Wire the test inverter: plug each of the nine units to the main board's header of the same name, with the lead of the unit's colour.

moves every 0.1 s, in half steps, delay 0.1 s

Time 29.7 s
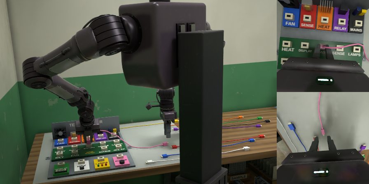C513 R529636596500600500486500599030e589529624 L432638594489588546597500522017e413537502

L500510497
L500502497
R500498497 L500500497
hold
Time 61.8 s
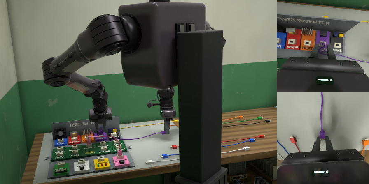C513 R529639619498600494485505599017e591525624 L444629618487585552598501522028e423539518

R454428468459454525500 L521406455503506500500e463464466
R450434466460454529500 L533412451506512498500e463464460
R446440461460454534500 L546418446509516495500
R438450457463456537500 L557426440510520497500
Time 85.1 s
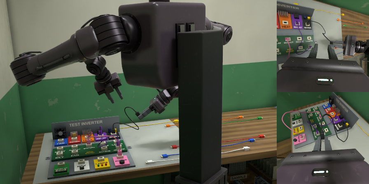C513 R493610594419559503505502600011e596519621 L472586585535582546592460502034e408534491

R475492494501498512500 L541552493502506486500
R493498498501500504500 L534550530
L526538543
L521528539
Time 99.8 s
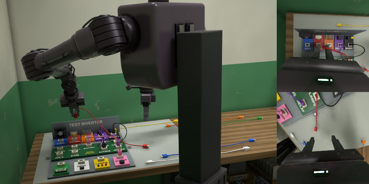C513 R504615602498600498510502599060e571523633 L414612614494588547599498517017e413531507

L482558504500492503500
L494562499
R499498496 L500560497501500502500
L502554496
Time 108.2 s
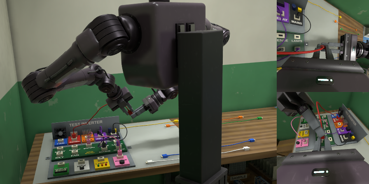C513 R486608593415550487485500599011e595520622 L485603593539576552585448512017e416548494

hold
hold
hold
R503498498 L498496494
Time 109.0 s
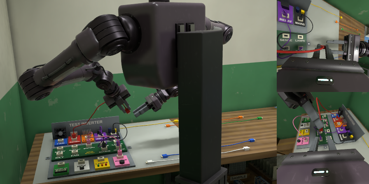C513 R491606593415552486482497598030e598516621 L480599592535578552587452513017e414545493

R524516479547466491500 L408502516494494538500e491464530
R518520478553462489500 L407526517492492542500e497474535
R517522476554460488500 L414546514492492542500
R517522476551458488500 L425558511494494538500
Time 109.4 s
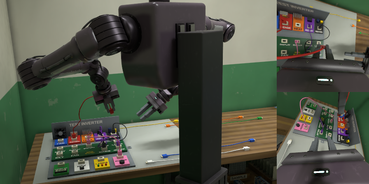C513 R496609589423563486456465582030e600513619 L460602596509587549596480519017e412537498

R519522475550456489500 L447562507497496528500
R519520475548454490500 L468564502498498520500
R519520475547452488500 L484562500e510514510
R519520475544452488500 L493560498500498503500
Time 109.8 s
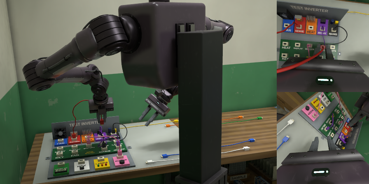C513 R500615584434574487429445544030e599515620 L449616598490588546598499522017e414539503

R517520476541450488500 L499558498
R518522478540448486500 L500556497
R518520478539446487500 L500550497
R520520477537446486500 L500538497
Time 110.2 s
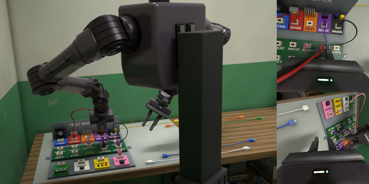C513 R504619580447584489416446495030e596519622 L449629598490589545597500523017e417543503

R519520475534444486500e468520518 L502520496
R519520475530444486500
R517518479526450487500
R515514483520458490500
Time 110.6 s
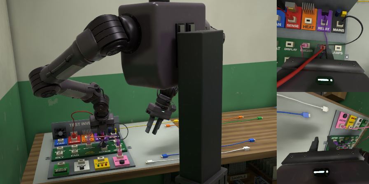C513 R508624575460591491424462448030e590523625 L449633598490588546597500522017e418545503

R510510487514470492500
R507506489509480495500
R505502493505488496500
hold
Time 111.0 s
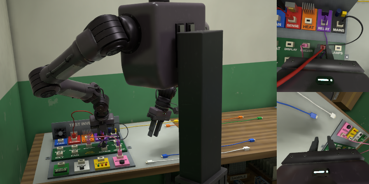C513 R510626573467594492435472429030e586527626 L449633598490588546597500522017e418545503

hold
hold
R504504492504488499500 L500508497501500502500
R509508488511474494500 L500514497
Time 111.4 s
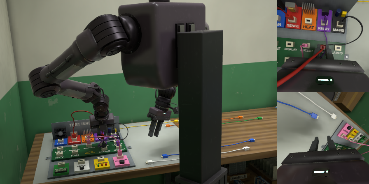C513 R510626573468594492437473428030e585527626 L449633598490588546597500522017e418545503

R512512483514464489500 L499514496
R514514482516454488500 L499510498
R515516480517446486500 L500510497
R517518479516444485500e435528511 L500512497e499498506
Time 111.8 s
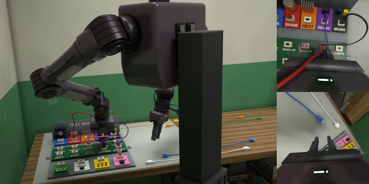C513 R513629569478597494461486409030e578531628 L449636598489588546597500522017e419546504

R520518480513442484500e425526508 L500518497
R520518480512442483500e426532503 L499520496
R516516482510446484500e429532497 L499524496
R513514484509452485500 L499526496
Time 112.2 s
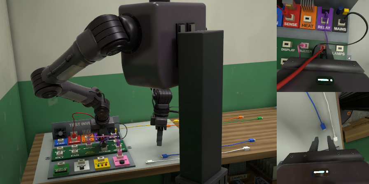C513 R517633565491600497504498400030e563538629 L449638598489588547597500523017e419546504

R511510489506462488500
R509508493503474490500 L499522496
R505504496501488494500 L500514497
L500504497
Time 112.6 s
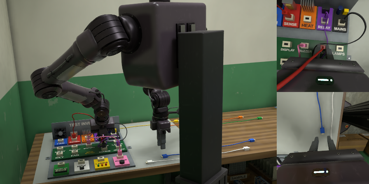C513 R519636563500600500529500404030e552542628 L449638598489587547597500523017e419546504

R502498499500500500500 L500502497
hold
hold
hold
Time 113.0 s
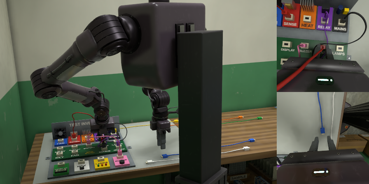C513 R519635563500600500529500404030e551543628 L449638598489588546597500522017e419546504

R499520498500498500500 L500500497500500500511
R499540498
R499550496500498500500 L500498497
R501550494
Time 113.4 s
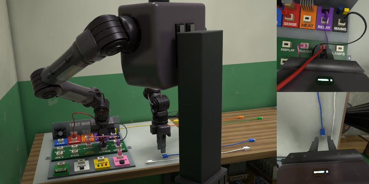C513 R519641563500600500530500405030e551544627 L449638598489588546597500522017e419546504

R502534496500498500500
R500516497501498502470
hold
hold
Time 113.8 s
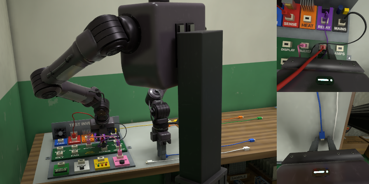C513 R519648562500600500532500405030e551547626 L449638598489588546597500522028e419546504

hold
hold
hold
R499496498 L500498497
R499476498498502501500 L503486490
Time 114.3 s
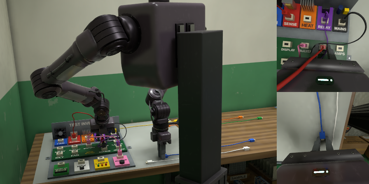C513 R519648562500600500532500405017e551547626 L449638598489588546597500522028e419546504

R499454498496508501500 L503470485500500500506
R494446502490528503500 L504456479
R486448508482548509500 L506446475e481480482
R483454511476558511500 L506436472e478474482
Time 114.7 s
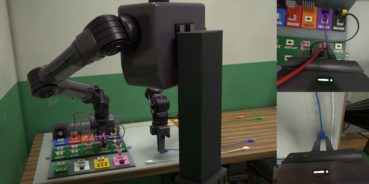C513 R518640563498600496522497402017e555543628 L450632595489588546597500522028e417545501

R480456510473562511500 L507428474e481476482
R480456510471564508500 L510426474502504499500e482476481
R480458510469564506500 L513428474502510499500
R477458510467562503500 L518432478502518496500
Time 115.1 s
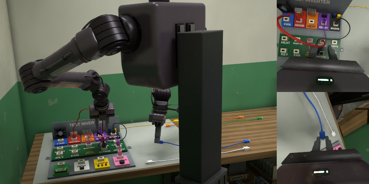C513 R514630566485597480476477406017e574532629 L451617589490588547598500521034e412539497

R477458510464560500500 L525438483505528493500
R476462514462560497500 L529448488509534493500
R475466517459558497500 L531458491509536493500
R473472521457556493500 L532462492512538493500
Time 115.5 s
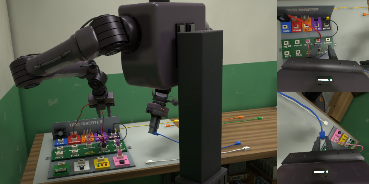C513 R509621569471589465437455437017e586523627 L456603586503586551600495501034e408534490

R471476525456554489500 L532464492512538493500e489482470
R467478526454552488500 L531466491515536493500e492484471
R464480528452550487500 L534468491517534492500
R468482528449548484500 L537478489518534494500
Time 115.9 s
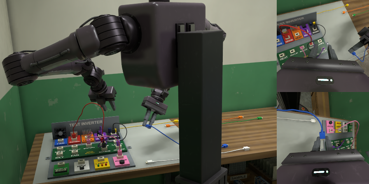C513 R502615575459577451416447486017e591519625 L463595585523580555596492472034e406530483

R468480528448546482500 L541488488519534495500
R468478528447542481500 L543498487522532495500
R468478528445538479500 L543506487522530495500
R469480525448536480500 L540508489519524495500
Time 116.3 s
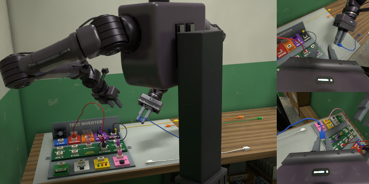C513 R495611582449561439414463536017e590520625 L472592583541570558585494447034e406532478

R471482525452532482500 L535510496518520496500
R478486520462526484500 L531514501513514497500
R484490512473518488500 L527518509509508498500
R494494505485510494500 L524518514504504499500
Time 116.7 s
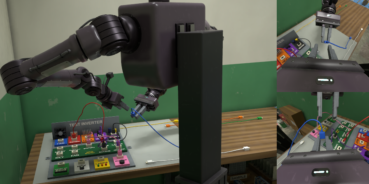C513 R488607588441545433423494564017e588523626 L480595582552561559575499434034e408536476

L521520517
L518518516e506510531
L516516513
L508508507
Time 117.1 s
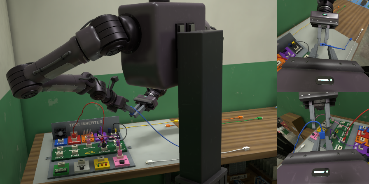C513 R488606589439542433426500567017e588523626 L485599586554560559574500433034e410540482

hold
hold
hold
hold
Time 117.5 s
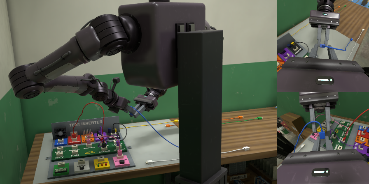C513 R488606589439542433426500567017e588523626 L486600587553560559574500433034e410541483

L502504503503502500500
L506508508503502500466
L505506503
hold
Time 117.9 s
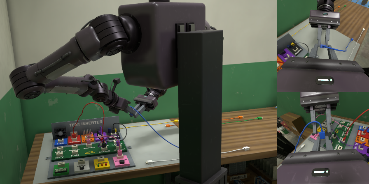C513 R488606589439542433426500567017e588523626 L487601588554560559574501432034e411542484

hold
hold
hold
hold
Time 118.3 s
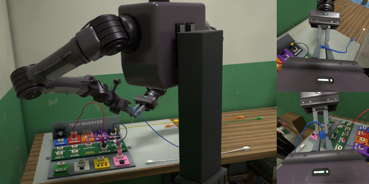C513 R488606589439542433426500567017e588523626 L487602589554560560574501432017e411542484

hold
R500498497500500500513
hold
hold
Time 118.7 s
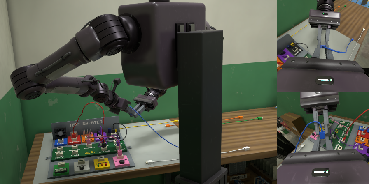C513 R488606589439542433426500567017e588523626 L487602589554560559574501432017e411542484

hold
R503498500 L498498497
R511492511 L483488488500498500500
R520486522502502496500 L464478483497494500500
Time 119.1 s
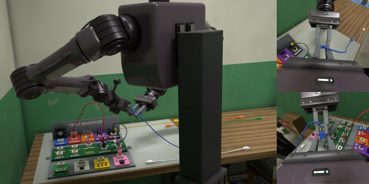C513 R488606589439542433426500567030e588523626 L487602589554560560574501432017e411542484

R517492522504508479500 L436482497488488501500
R508502514507516461530 L414488514482480504500
R499514508512520450500 L400492525480476503500e487466516
R494520505513524446500e481496512 L395494529478474505500
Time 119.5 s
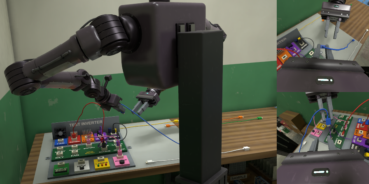C513 R491605594442554438431509572030e591519625 L473598589547565560580497440017e408537481

R492520503516528446500 L395494529478472505500
R494518502518532448500 L397494528481470505500
R496516501520534451500 L397498525484470505500
R497516502521536453500 L396504526485468507500
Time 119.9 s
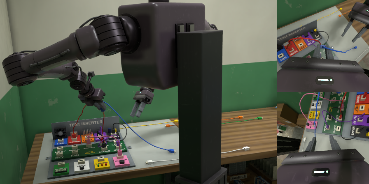C513 R490610596459580457456524586054e585520628 L450597596533576557591491460017e406530485

R495516504524538453500 L396516526485468507500e501486537
R494516505527538456500 L399522526487468506500e504488540
R494514505527536463500 L399528526488468507500
R497510502525534470500 L400530525491468507500
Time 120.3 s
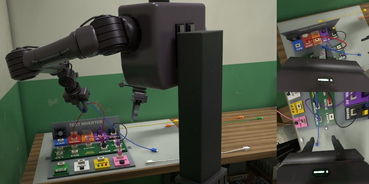C513 R489614597482597481490517598060e568525633 L427601603516583553598492484017e407528492

R498506501520528477500e413502505 L402530524491466507500
R500504500515520483500e427488504 L406530523493466508500
R501500502508510491500 L419538520495472507500
L437548514495478507500
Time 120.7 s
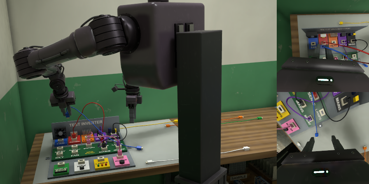C513 R488615598498600499513501599060e550526634 L404608609498587549599496510017e409528502

L461554508497486505500
R503500498500500500500 L481558505500492503500
L493560501
L498560497
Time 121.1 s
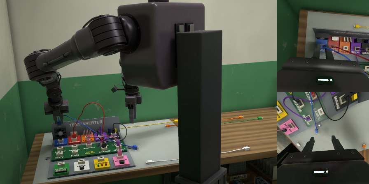C513 R488615598499600500514500599060e549526634 L394620612490588546598500522017e415533510

L499554496
L503544498
L503522498
hold
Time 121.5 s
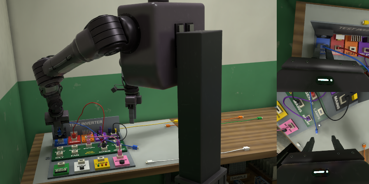C513 R488616598500600500514500599060e549526634 L393632612490588546598500522017e420539514

hold
hold
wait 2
L503496498
hold
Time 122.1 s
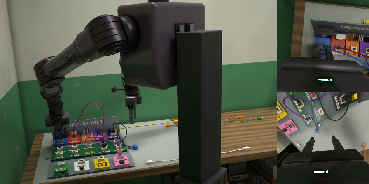C513 R488616598499600500514500599060e549526634 L393633612490588546598500522017e420539514

hold
hold
R506514488500502500470e489498499 L502506496
R510530480e484498500 L502512496503500500500
R513544474500502500500e483512495 L503512498e510504510
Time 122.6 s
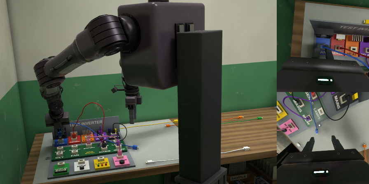C513 R488617597500600500515500599060e548526634 L393634612490588546598500522017e420540514

R515554470500504500500 L502510496e510500513
R516556469500504500500 L500508497
R515552470500504500500 L500512497
R511542476 L502516499
